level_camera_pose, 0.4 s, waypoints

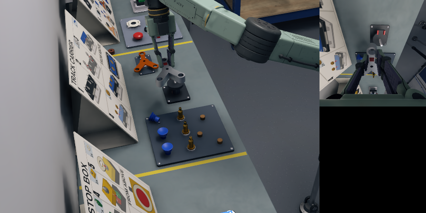R -47 780 1111, 6 97 -25, 98 0 22, 21. Camera 923, -5 66 75, 100 8 0
R488695528506597475598500522021

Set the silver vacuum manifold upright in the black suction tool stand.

R493700539506596474598500522000
